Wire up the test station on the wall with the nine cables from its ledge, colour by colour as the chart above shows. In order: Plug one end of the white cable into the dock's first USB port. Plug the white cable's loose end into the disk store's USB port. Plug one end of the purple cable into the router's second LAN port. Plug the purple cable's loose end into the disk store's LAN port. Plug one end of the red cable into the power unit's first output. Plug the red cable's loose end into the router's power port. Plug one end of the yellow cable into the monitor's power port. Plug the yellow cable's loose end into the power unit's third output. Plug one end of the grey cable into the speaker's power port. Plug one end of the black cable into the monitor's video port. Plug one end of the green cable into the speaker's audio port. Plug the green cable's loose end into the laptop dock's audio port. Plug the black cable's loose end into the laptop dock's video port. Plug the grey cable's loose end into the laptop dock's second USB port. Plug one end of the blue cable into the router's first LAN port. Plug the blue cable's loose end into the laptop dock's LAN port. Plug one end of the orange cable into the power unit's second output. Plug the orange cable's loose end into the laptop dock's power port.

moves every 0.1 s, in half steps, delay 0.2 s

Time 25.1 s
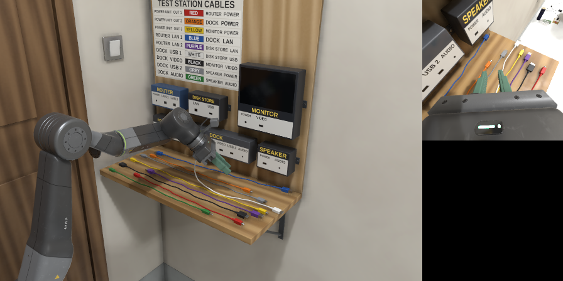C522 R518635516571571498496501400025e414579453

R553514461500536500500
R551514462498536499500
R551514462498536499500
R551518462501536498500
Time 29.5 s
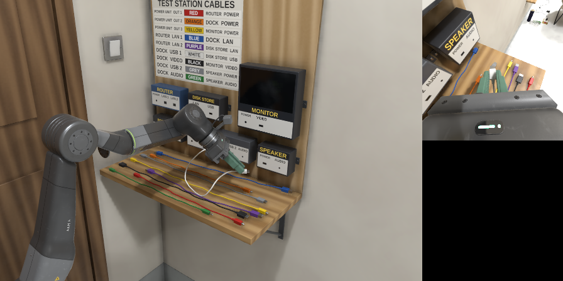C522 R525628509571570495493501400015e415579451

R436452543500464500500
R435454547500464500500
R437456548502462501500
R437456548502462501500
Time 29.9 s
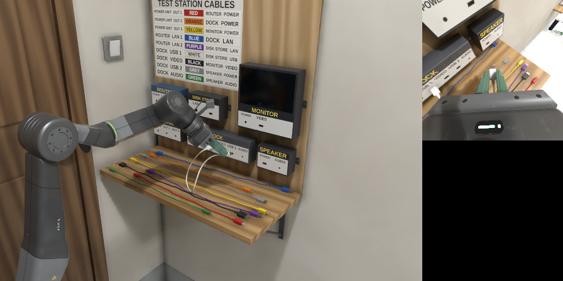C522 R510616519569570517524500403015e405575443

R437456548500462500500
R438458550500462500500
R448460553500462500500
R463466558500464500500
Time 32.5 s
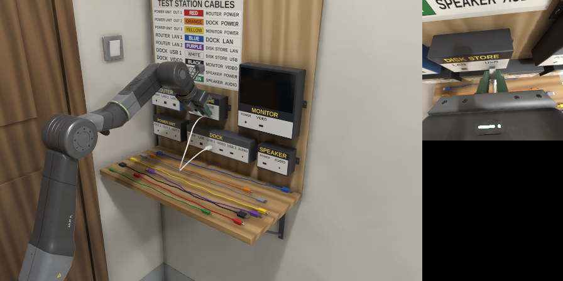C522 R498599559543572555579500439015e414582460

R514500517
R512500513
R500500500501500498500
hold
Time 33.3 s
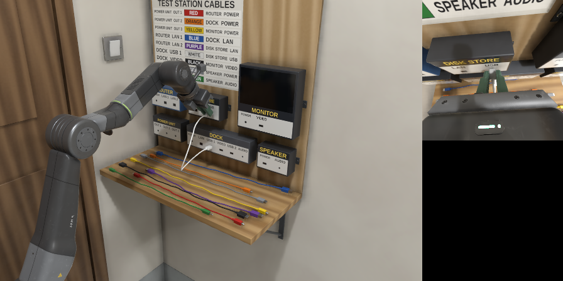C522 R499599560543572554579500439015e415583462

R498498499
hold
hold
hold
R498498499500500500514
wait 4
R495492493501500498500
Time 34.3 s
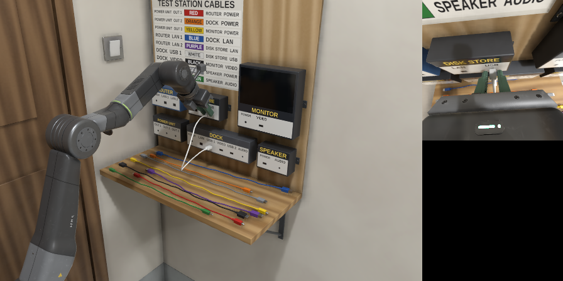C522 R499599560543572554579500439029e415583462

R491486486
R471476472503494500500
R452472458503486500500
R430474447501478498500
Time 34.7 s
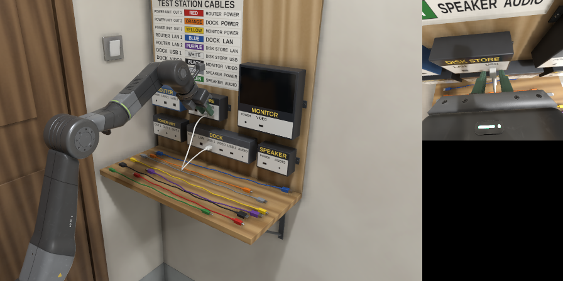C522 R498598559543572555579499439029e414582460

R415488445500472500500
R407496443500468500500
R404498443500466500500
R404502446500464500500
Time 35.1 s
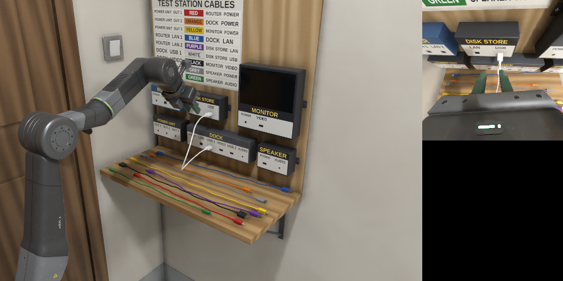C522 R482593547533571563589500454029e402575441

R408510447499464502500
R425530456499464502500
R445552468500464500500
R468580482500464500500
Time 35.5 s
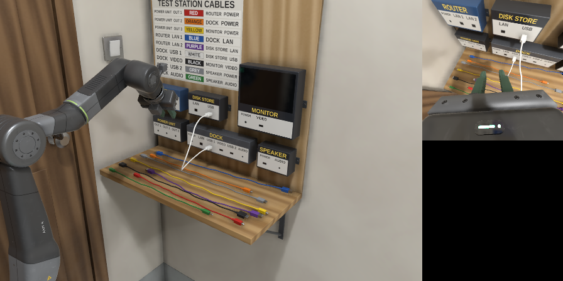C522 R462595536516570569598499478029e393573425

R481598491500466500500
R488606495499466502500
R488606495498466499500
R490608496498464499500
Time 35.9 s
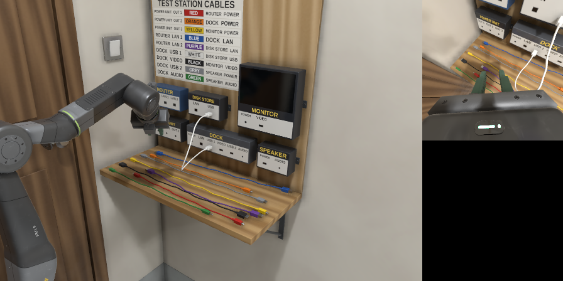C522 R455613533497570571600499504029e392573424

R490606496500464500500
R489600509500466500500
R488590526500466500500
R485570551500470500500
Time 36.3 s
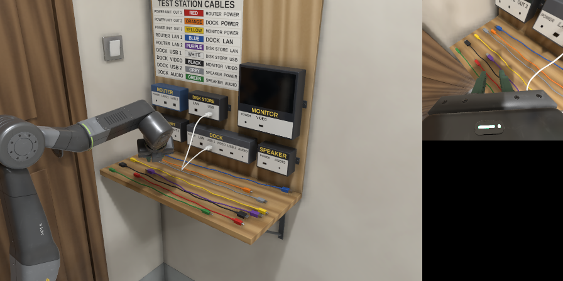C522 R453634532481570569596499528029e397573429

R484546571500474500500
R483522575500482500500
R485504566500490500500
R488494548
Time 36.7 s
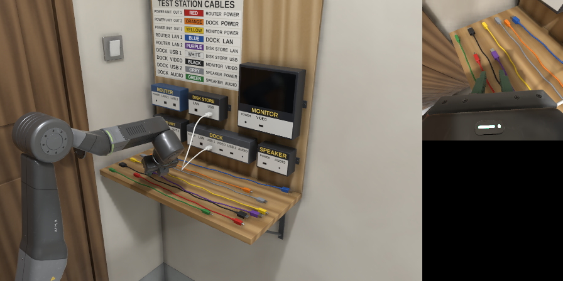C522 R450649543466570563587499549029e407576443

R489494528
R495496512
hold
hold
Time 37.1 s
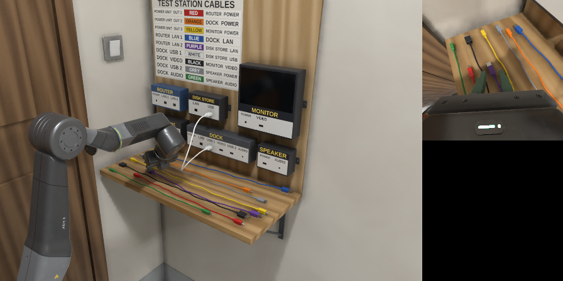C522 R448650554463570561585499553029e410578451

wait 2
R494502500
R492506503
R489512506497498500500
R488516508
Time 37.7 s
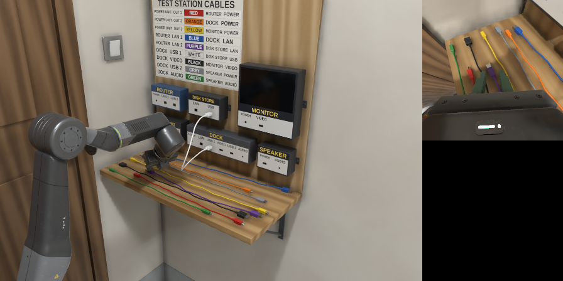C522 R447650555463570561585499552029e410578451

R489516509
R491512508
R495508506
R497504503
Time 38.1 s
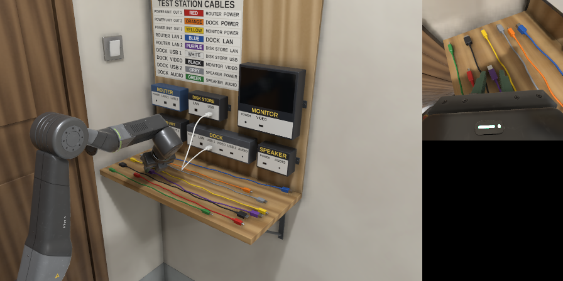C522 R445653556463571560585500553029e410579453

hold
R498500499500500500471
hold
hold
hold
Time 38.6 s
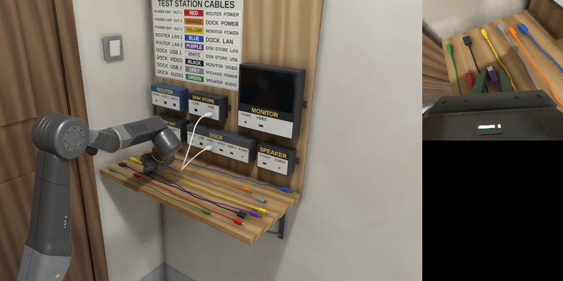C522 R444654557463571560585500553029e411579454

hold
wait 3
R500490494
R498478487
R488464468500504500500
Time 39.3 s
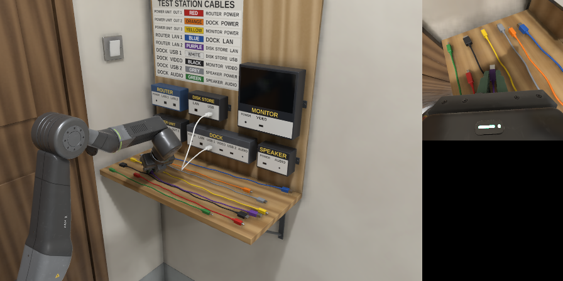C522 R444654557462571560585500553014e410579454

R475454449500508500500
R465444440500510500500
R459440443500510500500
R466426463500508500500
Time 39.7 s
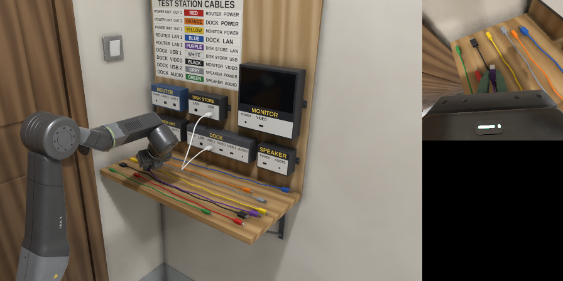C522 R442648551464571561586500550014e406576446

R473408485
R480398501
R483392507500500500500
R486392509500502500500
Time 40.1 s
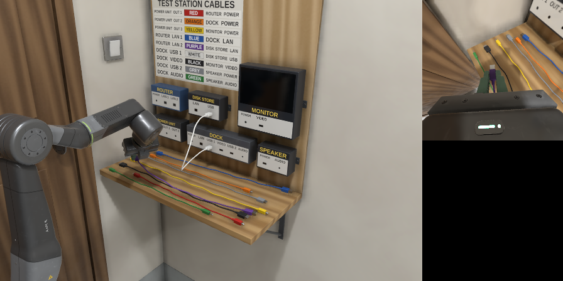C522 R434632543468571563589500545014e397573433

R488398514
R497418521502510501500
R509440529502518501500
R522464538500526500500
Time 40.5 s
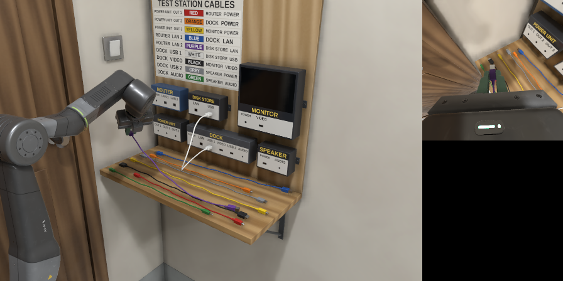C522 R431606546470571563590500544014e396573432

R534484546500534500500
R536496550503538500500
R537496548503538500500
R537496548501538498500
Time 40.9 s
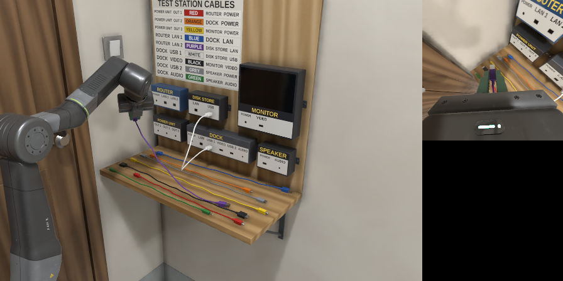C522 R436600553481571567596500527014e397574436

R539498547500538500500
R536496544501538498500
R534496540501538498500
R528498535501540498500
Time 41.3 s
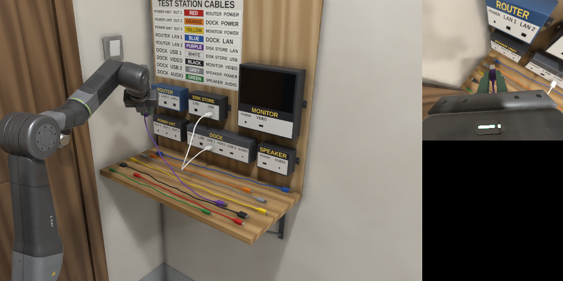C522 R444600564501571570600500499014e399575443

R523498528503540500500
R520498523503538500500
R520498520501538498500
R521498521501536498500
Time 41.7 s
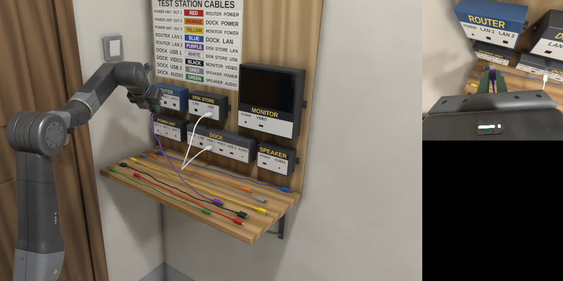C522 R451599573524570567594500466014e399577452

R520498523501534498500
R525500527501528498500
R526500531501518498500
R523500525503510500500
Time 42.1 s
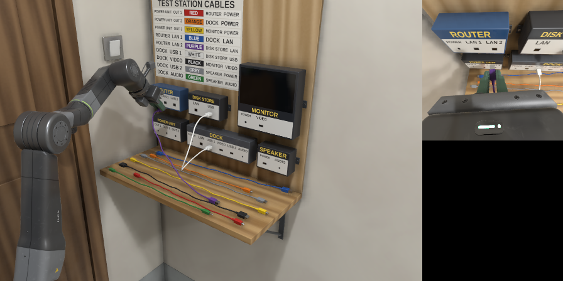C522 R456599578541570559582499443014e399580462

R515498516
R508496507500500500500
hold
hold
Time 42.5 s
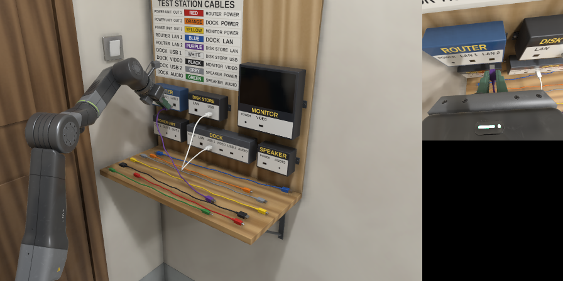C522 R460599583545569557578500438014e401582467

hold
hold
hold
R501498498
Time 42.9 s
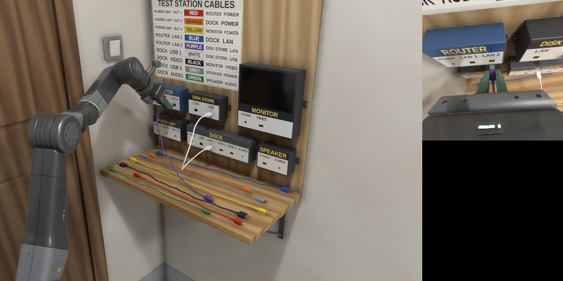C522 R460599583545569556579500438014e401583468

R504496501499500502500
R506496502497500503500
R506496505
R508498507
R508498507
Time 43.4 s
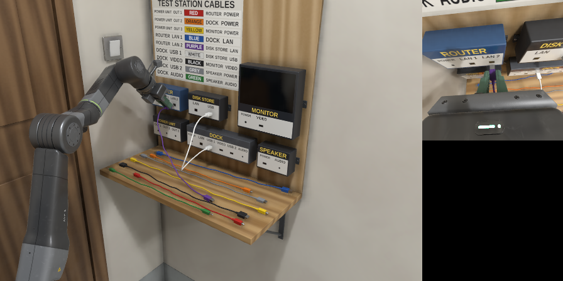C522 R461599584544571556579500438014e402584470

R508496507
R506496505
R509500508
R511500509
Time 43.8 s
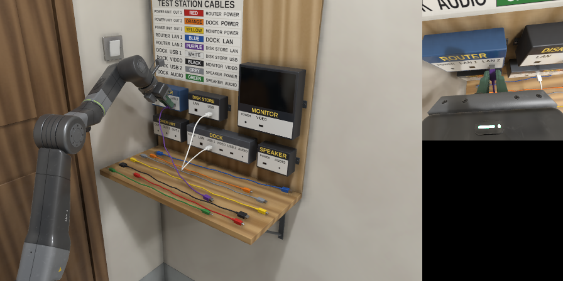C522 R462599586544571555579500438014e403585473

R511500509
R511500509
R512500513
R515500516
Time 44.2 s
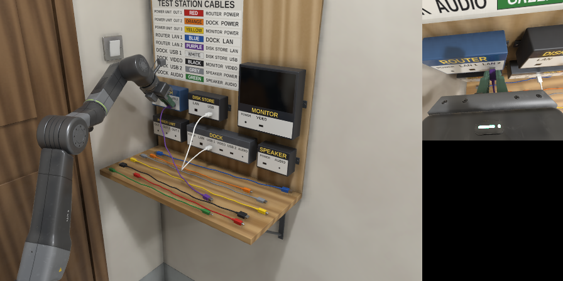C522 R463599587543571555579500438014e404587475

R514500515
R501500498501500498500
R501500498504500498500
hold
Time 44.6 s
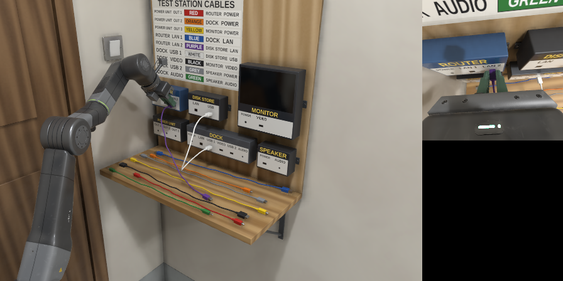C522 R464599588543572554579500438014e404589478

hold
hold
hold
R500498497
hold
hold
hold
R500498497500500500515
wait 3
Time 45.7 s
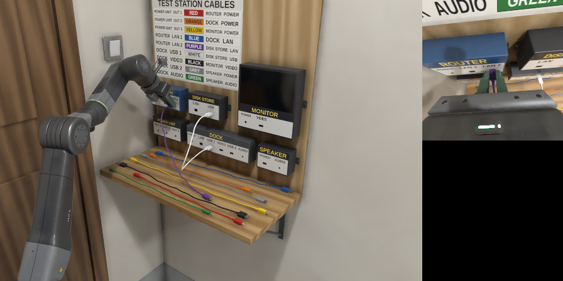C522 R464599588543571555579500438014e404587476

hold
hold
hold
R497492492
R492484482501502498500
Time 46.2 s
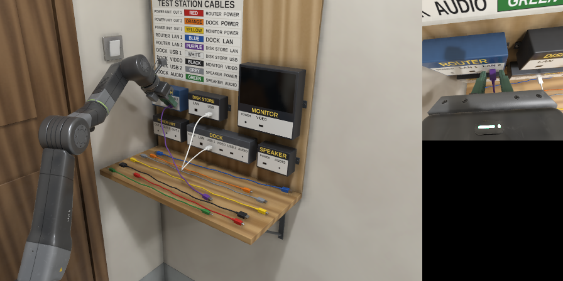C522 R464599588543571555579500438029e404587476

R487474457501508498500
R482470432500516500500
R487476409500526500500
R493488393500532500500
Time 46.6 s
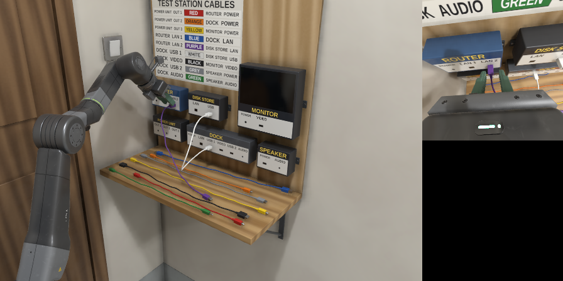C522 R462595582546571554576500435029e402585472

R498496384500536500500
R499498380500538500500
R499500382500538500500
R499502382500538500500
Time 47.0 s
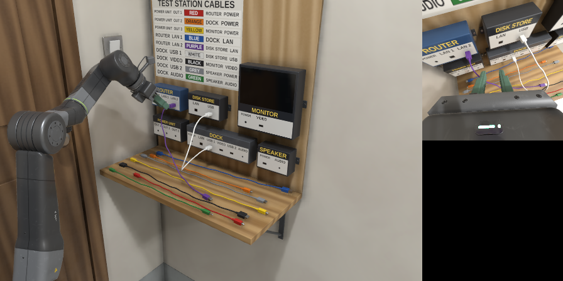C522 R460593556559570540555500417029e396576449

R498516390499538502500
R497532400499538502500
R497558418499536502500
R497580431499536502500
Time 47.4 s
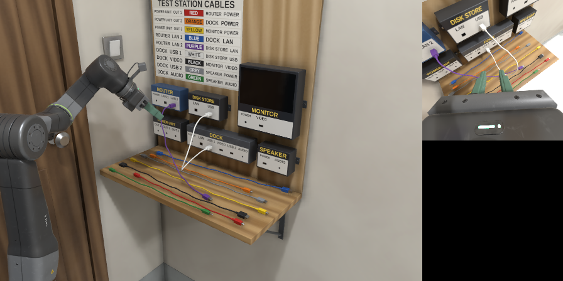C522 R459597532568570522530501405029e393573434

R500594445500536500500
R504600456500536500500
R510606464499536502500
R518606470499536502500
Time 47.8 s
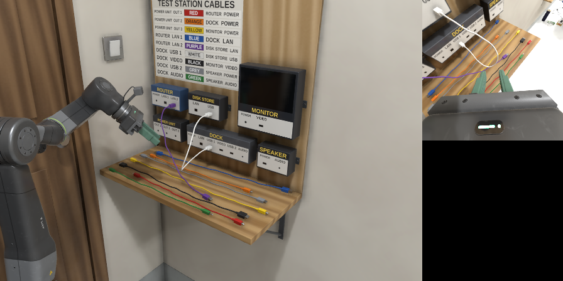C522 R459616520571570504504501400029e392573430

R525604474500536500500
R531598477500536500500
R547584483500534500500
R567566490500532500500
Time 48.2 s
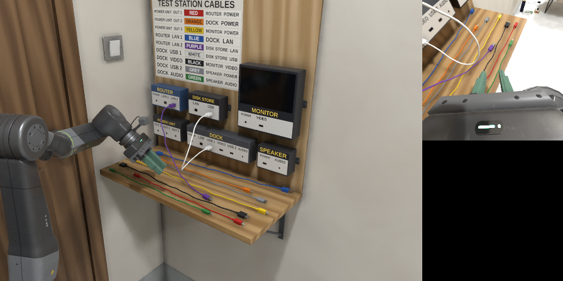C522 R464638514569570484477501403029e395574440

R584546498500528500500
R593528506500522500500
R588512505500514500500
R577498500500508500500
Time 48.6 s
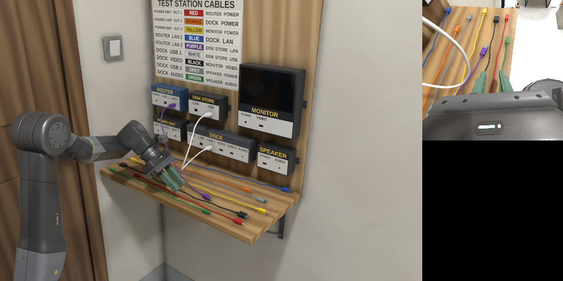C522 R479649513565570471458501409029e401577452

R551492496
R528494495
R511494496
hold
